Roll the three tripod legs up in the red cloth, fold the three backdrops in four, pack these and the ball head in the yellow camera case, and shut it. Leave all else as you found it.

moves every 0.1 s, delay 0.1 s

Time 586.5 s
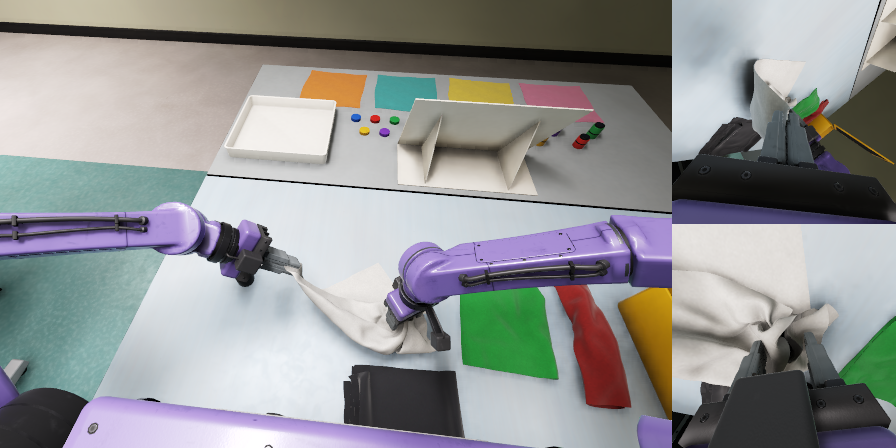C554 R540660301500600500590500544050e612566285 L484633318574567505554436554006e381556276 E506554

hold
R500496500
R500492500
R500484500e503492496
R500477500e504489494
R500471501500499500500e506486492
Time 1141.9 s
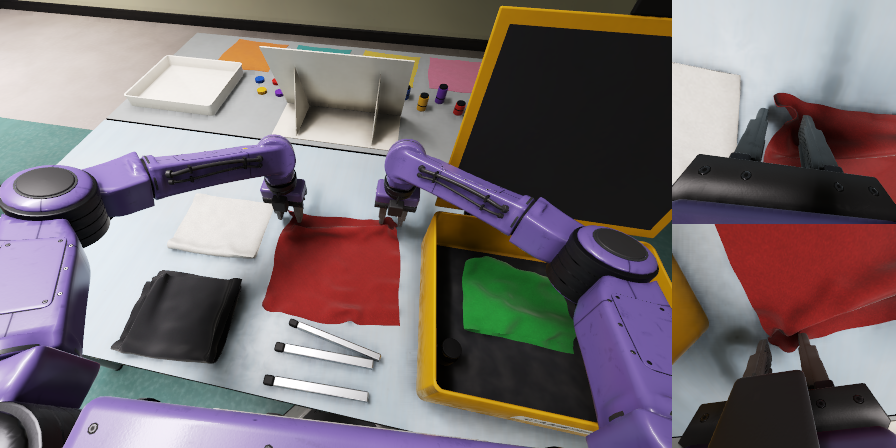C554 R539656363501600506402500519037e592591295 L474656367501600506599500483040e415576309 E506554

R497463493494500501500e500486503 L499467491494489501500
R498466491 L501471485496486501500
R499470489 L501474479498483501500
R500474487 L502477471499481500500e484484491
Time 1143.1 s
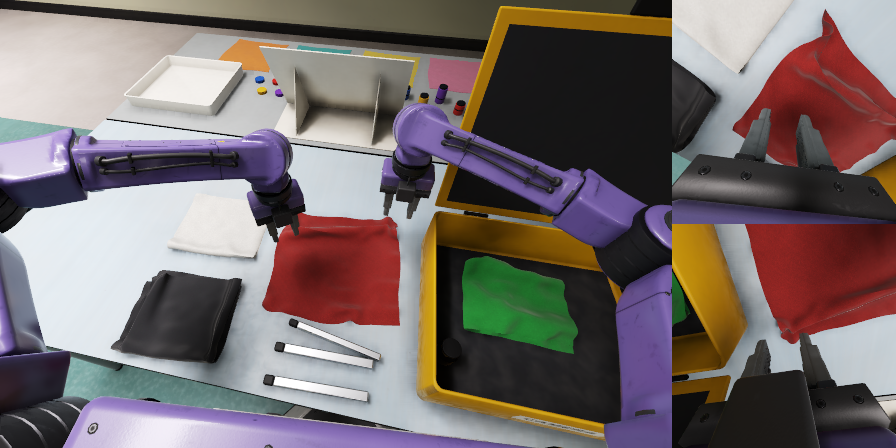C554 R538631350500600501402500519039e600578294 L477635337500600501591499540034e404560302 E506554

R502489480499500500503 L510499459499479500500
R503489480 L512500460499480500500
R502489480e511496493 L513501460500480500500
R503490480500500500500 L515502461500480500500
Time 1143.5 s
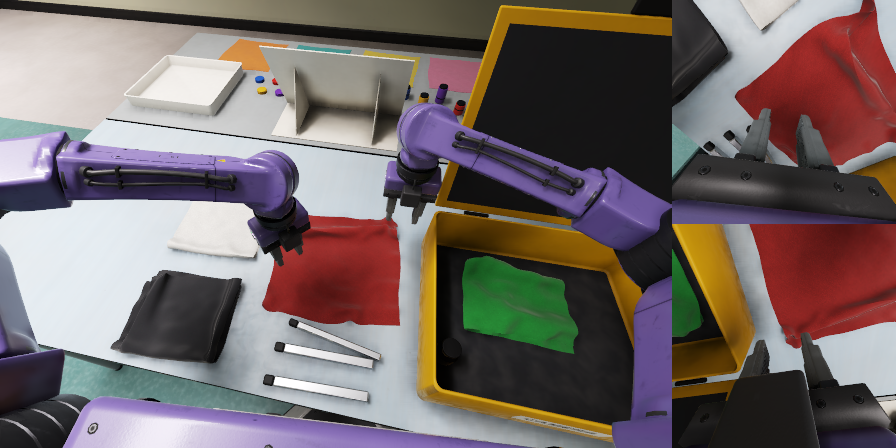C554 R539627343500600500402500519042e604576292 L480634323501600501579499561034e403556300 E506554

R503491479 L516503461500480500497
R504492479 L519504461499480500500e516489507
R504492478 L520505461499479500500e520491509
R504493478 L521506460499479500500
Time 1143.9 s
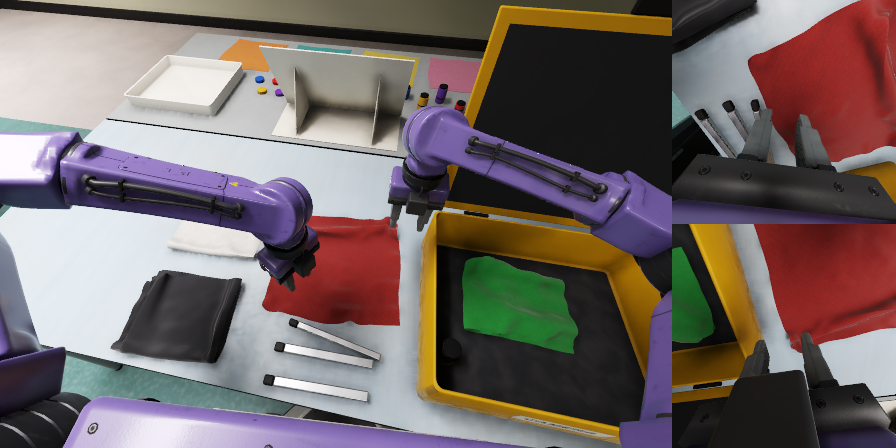C554 R540624337500600501402500519042e608574289 L486636311500600501564499577031e406552301 E506554

R504494478 L522508461499480500500
R504495479 L521509464500482500500
R504497481 L520509468500484499500
R503498485 L515508475500487499500
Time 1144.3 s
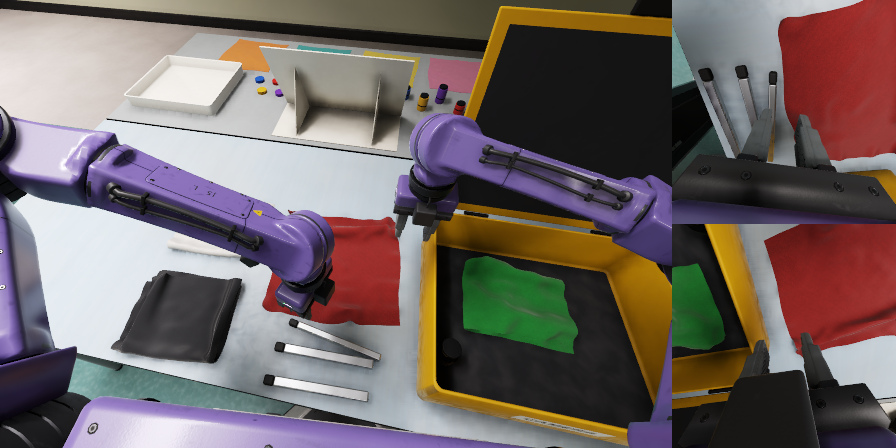C554 R541623330500600501402500519042e612572286 L492638298500600501545500589031e415548305 E506554

R502499490 L511506483500491499500
R501499494
L503501496499498500500
L501500499
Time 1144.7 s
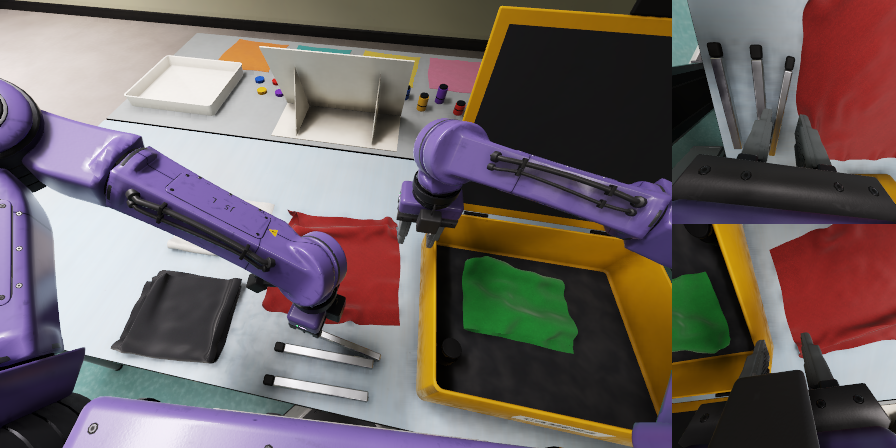C554 R542622326500600500402500519042e614572284 L496640293500600501536499593031e423546306 E506554

hold
hold
L500503500
L500508500500500500497
L500515500e503511505
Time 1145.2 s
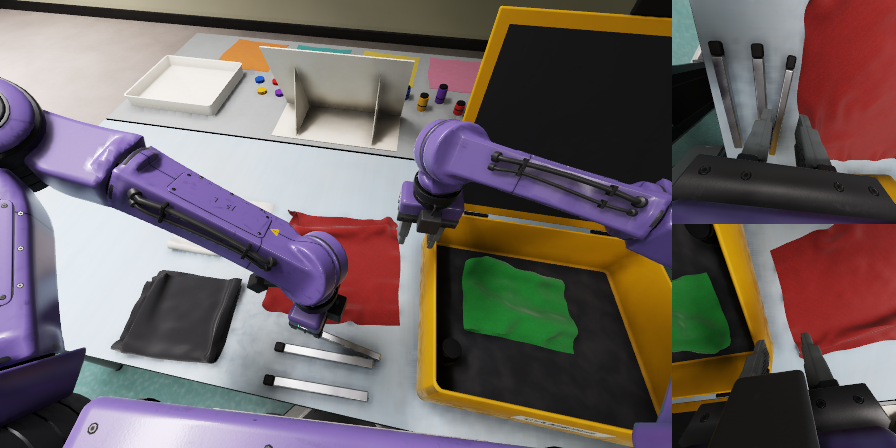C554 R542622326500600500402500519042e614571284 L496640293500600500535500594031e423546307 E506554

L500522500e505515507
L500527500e508517508
L500530500e508518509
L500529499e509518508
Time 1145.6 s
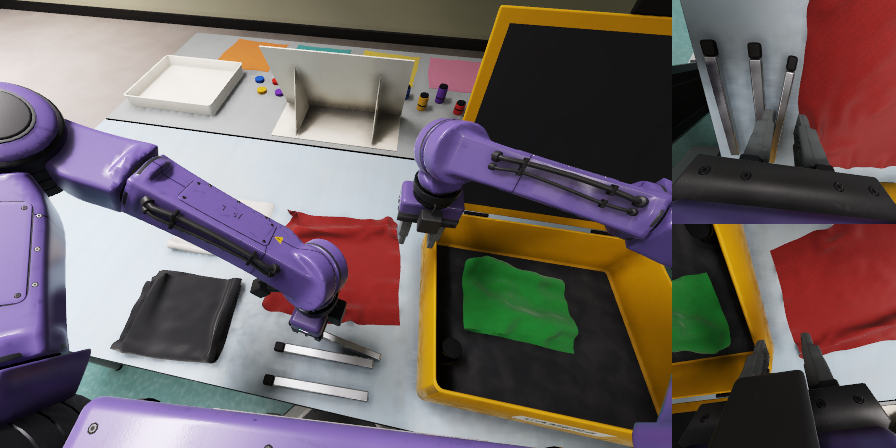C554 R542622326500600500402500519042e614571284 L496646293500600500535500594028e425550308 E506554

L500526499e507518507
L500523500
L500520500
L500516500
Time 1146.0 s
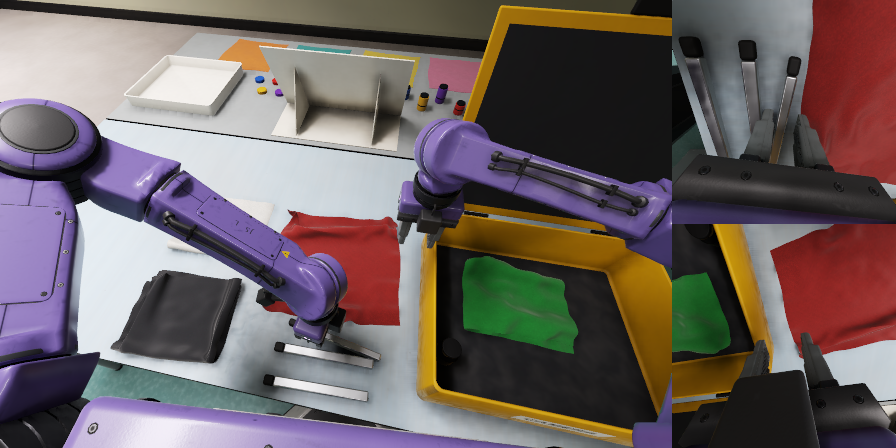C554 R542622326500600500402500519042e614571284 L496655293500600500535500594028e427556311 E506554

L500512500
L500509500
hold
hold
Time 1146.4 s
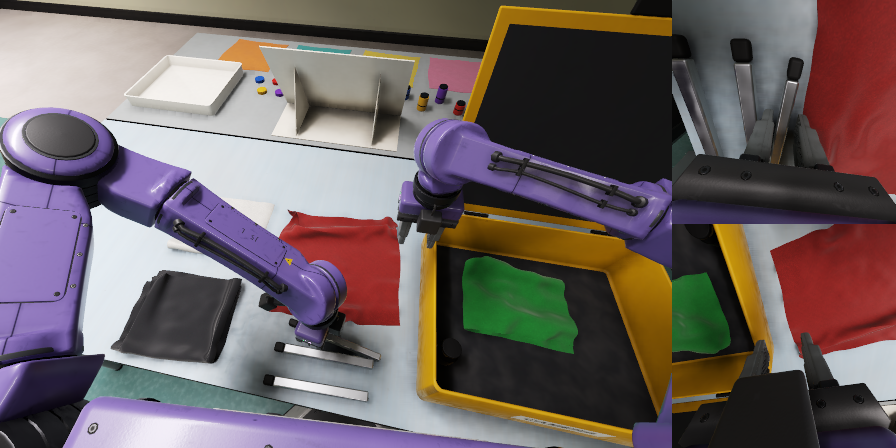C554 R542622326500600500402500519042e614571284 L496660293500600500535500594028e429559312 E506554

hold
L500500500
hold
hold
L500500500500500500472
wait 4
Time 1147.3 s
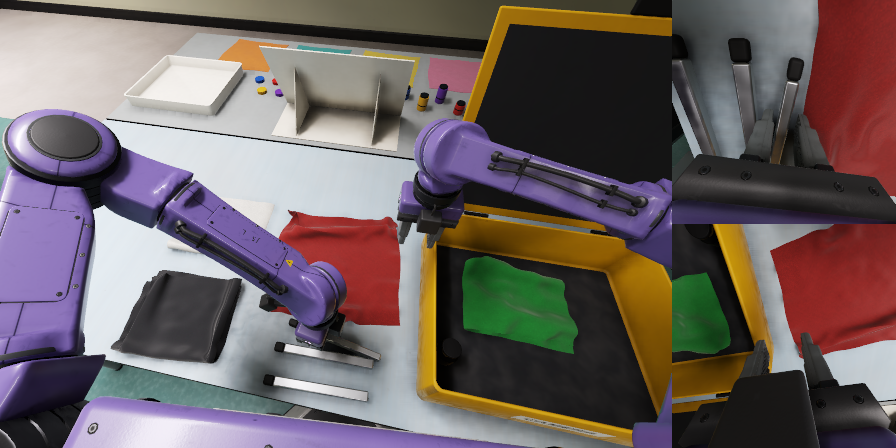C554 R542622326500600500402500519042e614571284 L496661293500600500535500594028e429559312 E506554

hold
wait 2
L500498500
L500496500
L500494499
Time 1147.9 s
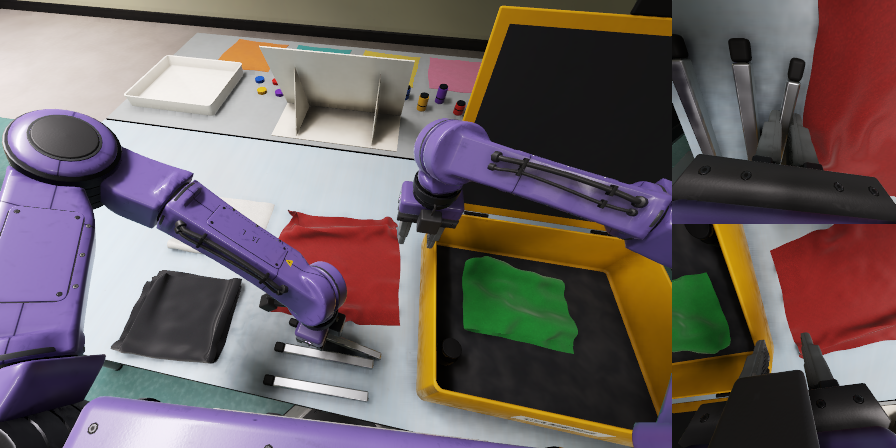C554 R542622326500600500402500519042e614571284 L496661293500600500535500594013e429559312 E506554

L499493499
L499493499
L499492499
L499492499
